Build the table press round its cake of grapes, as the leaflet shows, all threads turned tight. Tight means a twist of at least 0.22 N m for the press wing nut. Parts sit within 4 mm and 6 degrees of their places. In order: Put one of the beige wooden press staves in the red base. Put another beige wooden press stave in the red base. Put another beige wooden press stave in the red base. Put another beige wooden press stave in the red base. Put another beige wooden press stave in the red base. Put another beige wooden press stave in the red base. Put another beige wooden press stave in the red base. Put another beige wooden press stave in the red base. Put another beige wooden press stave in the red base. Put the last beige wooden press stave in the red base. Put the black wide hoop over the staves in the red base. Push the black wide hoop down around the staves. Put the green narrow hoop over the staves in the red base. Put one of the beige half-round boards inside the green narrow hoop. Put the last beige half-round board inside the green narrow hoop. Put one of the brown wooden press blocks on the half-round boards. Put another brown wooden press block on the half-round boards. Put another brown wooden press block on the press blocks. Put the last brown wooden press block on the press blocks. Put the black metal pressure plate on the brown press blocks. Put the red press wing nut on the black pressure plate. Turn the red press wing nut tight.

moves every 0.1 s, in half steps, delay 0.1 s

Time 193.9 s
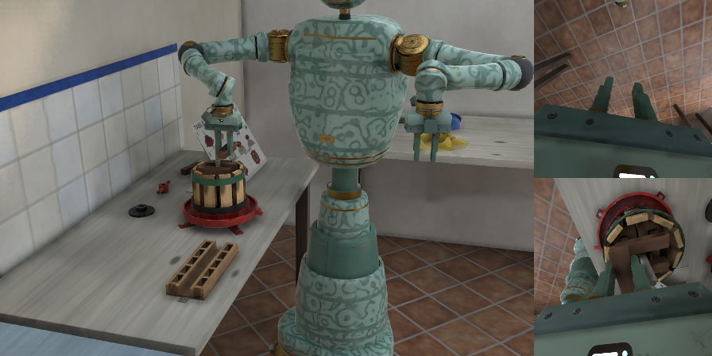C521 R462647691500600500405500531025e433576755 L600627609500600500600500490032e666576639

R503520501
R500508500
hold
hold
hold
R493510508
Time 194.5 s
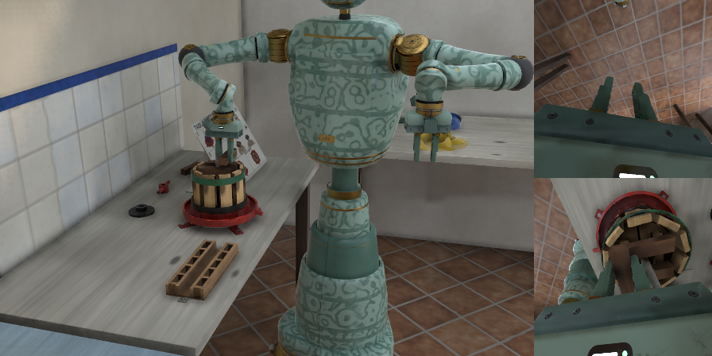C521 R462651691500600500405500531025e433578754 L600627609500600500600500490032e666576639

R487520515497500499500
R491524513
R496520506
hold
hold
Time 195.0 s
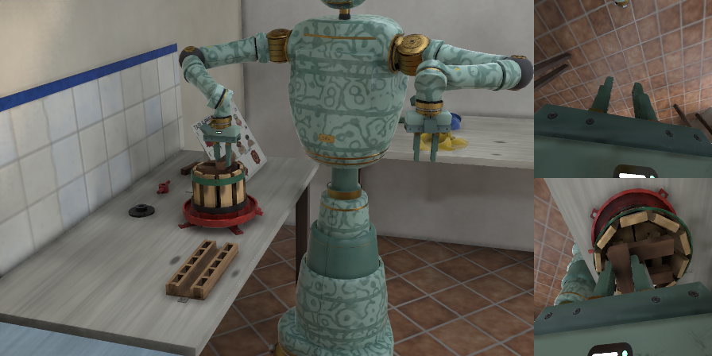C521 R460656693500600499405501531025e433580757 L600627610500600500600500490032e666576639

hold
R501500502
R501500502500500500510
R501500502500500500507
R500498500
hold
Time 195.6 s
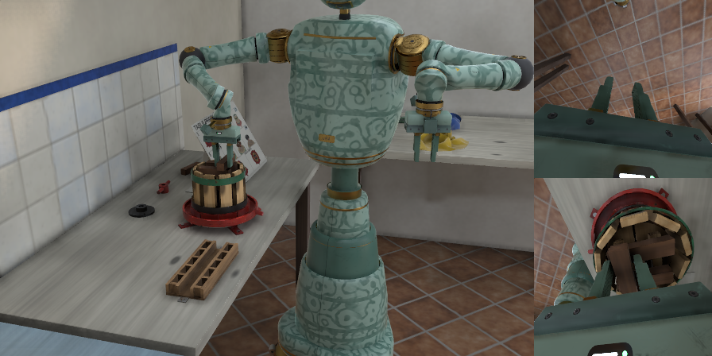C521 R460656693500600499405501531032e433581757 L600627609500600500600500490032e666576639

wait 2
E493498
E472493
E440484
E406475
E377468
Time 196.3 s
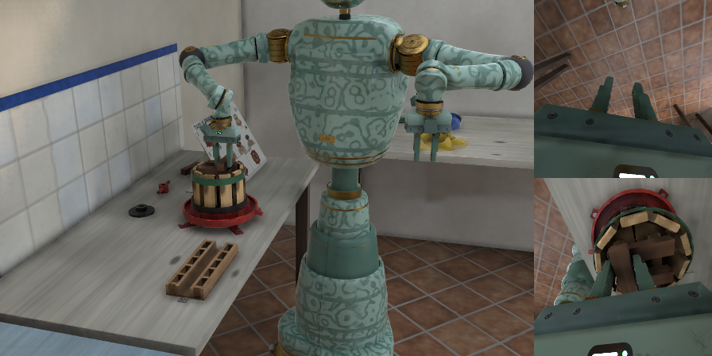C521 R460656693500600499405501531032e433581757 L600627609500600500600500490032e666576639

E359463
E352461
E359463
E379468
E410477
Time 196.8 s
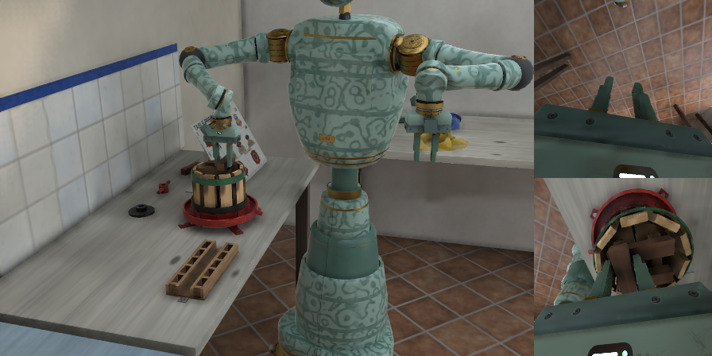C521 R460656693500600499405501531032e433581757 L600627609500600500600500490032e666576639

E446486
hold
hold
hold
hold
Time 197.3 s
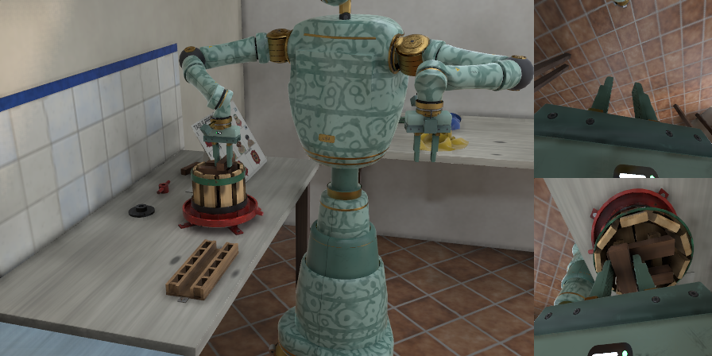C521 R460656693500600499405501531032e433581757 L600627609500600500600500490032e666576639

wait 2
R500478500
R500450500
R500416500
R500392502502500500516
R500370504
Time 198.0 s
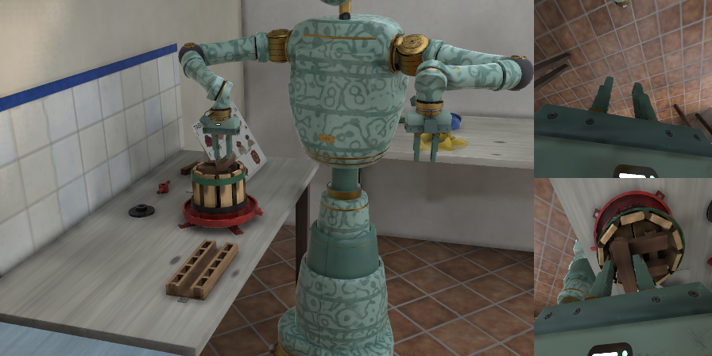C521 R460646693500600499405501531032e433576758 L600627609500600500600500490032e666576639

R496366512
R489384532
R478410553504502498500
R467448583508504498500
R457480609510506498500
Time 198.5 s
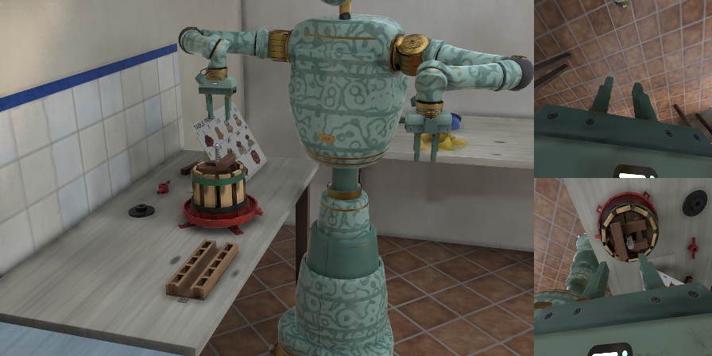C521 R457616699501600500405501532048e433564767 L600627609500600500600500490032e666576639

R450508626510506496500
R448526632512506496500
R448532634512506496500
R448534632512506496500
R448534632510506496500
